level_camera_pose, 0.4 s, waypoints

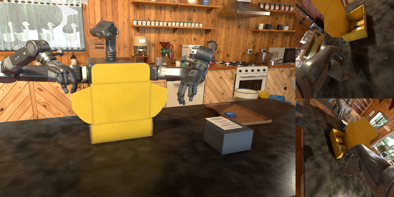R -336 200 848, 16 98 -7, 91 -17 -37, 21, tips 15 29 125, 24 64 125, 6 65 125, -10 40 66, -21 39 59. L 176 244 862, 0 100 0, 67 0 74, 54, tips 15 -13 124, 24 -81 125, 6 -82 125, -10 -41 66, -22 -39 59. Base. Camera 353, 0 27 96, 100 -1 0
R416550462516598493591483463021t500500500i500500500m500500500r500500500l500500500 L544561465500600500567500574054t500500500i500500500m500500500r500500500l500500500 B500500500

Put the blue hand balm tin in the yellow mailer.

Rt500501499 L584563479500600500540500592054t501500500m500499500r500500499l500500499
